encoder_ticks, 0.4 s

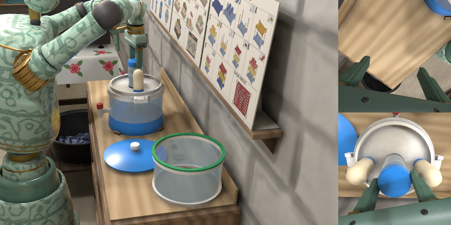R joints 141 12 -113 92 157 -93 81, 470 -20 276, -1 1 -100, -25 97 1, 57. L joints 107 56 -75 108 152 -137 -135, 475 281 249, 0 0 -100, -87 -49 0, 90. Torso joints 241. Base. Camera 222 -1633 848, 21 87 -44, 97 -23 2
3654,2181,763,3095,3834,989,2972,57,3271,2687,1198,3278,3774,484,516,90,241,0,0,2048

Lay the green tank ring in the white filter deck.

3656,2181,763,3097,3832,991,2973,67,3271,2687,1198,3279,3774,484,516,90,242,0,0,2048
